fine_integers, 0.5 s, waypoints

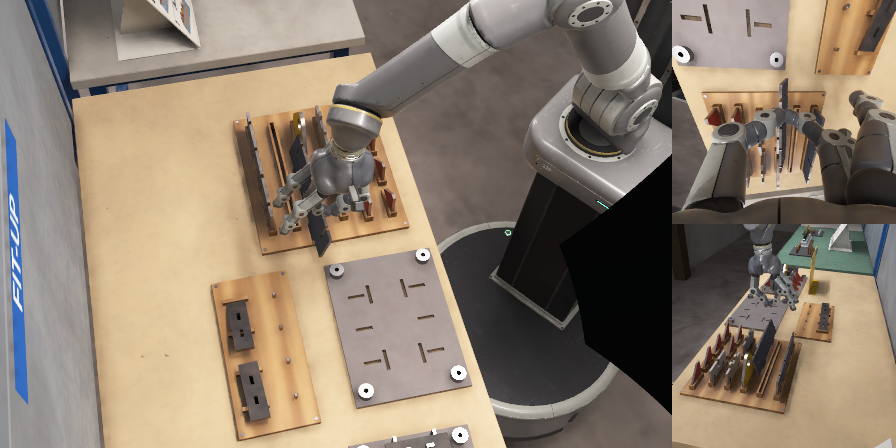R 467 -299 148, 11 -8 -99, 80 -59 13, 0, tips 0 -9 174, 30 93 177, 0 7 176, -30 94 177. Base. Camera 1134 242 1477, -41 -33 -85, -66 75 3
46665,-29901,14801,26983,13651,912,0,0,-943,17377,3034,9320,17669,0,703,17616,-3034,9362,17680,0,0,0

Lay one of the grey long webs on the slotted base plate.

47816,-28705,13411,25979,13152,1636,410,0,-1665,17572,3034,12445,15666,0,1291,17905,-3034,12476,15698,16,0,2
